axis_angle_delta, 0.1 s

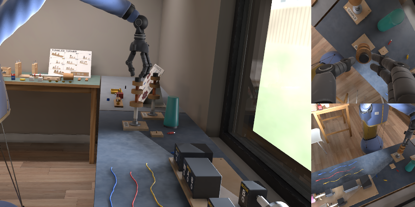R 868 -59 300, 0 0 -100, 73 -68 0, 41, tips 0 -32 177, 15 31 178, -15 31 178. Base. Camera 682 -1749 529, 17 96 -22, 99 -16 7

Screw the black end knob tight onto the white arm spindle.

position: 0.1 0.0 -1.4; rotation: 0.87 -0.43 0.24 0.1; gripper: 3.0; thumb: 0.0 1.0 -0.3; index: 0.0 -0.8 -0.2; middle: 0.0 -0.7 -0.2
